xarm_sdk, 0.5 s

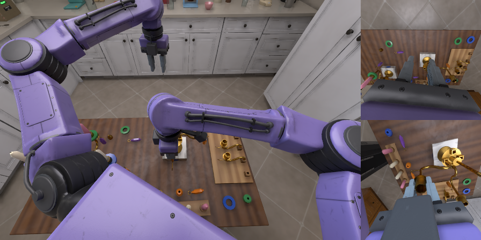R 266 153 298, -2 -1 -100, 88 48 -2, 27. L 521 362 405, -1 0 -100, 34 -94 0, 35. Base. Head 29 54. Camera 114 36 746, 51 28 -81, 48 -88 0
right.set_servo_cartesian([266.0, 153.4, 298.2, -178.7, 0.0, 118.4])
right.set_gripper_position(244)
left.set_servo_cartesian([521.4, 362.3, 405.0, 179.9, 0.4, 19.8])
left.set_gripper_position(320)
base.move(0.0, 0.0, 0.0)
head.move(28.6, 54.3)

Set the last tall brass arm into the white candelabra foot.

right.set_servo_cartesian([268.9, 154.3, 295.6, -179.1, -0.1, 119.1])
right.set_gripper_position(153)
left.set_servo_cartesian([521.2, 361.8, 405.2, 179.9, 0.4, 19.8])
head.move(28.5, 54.3)
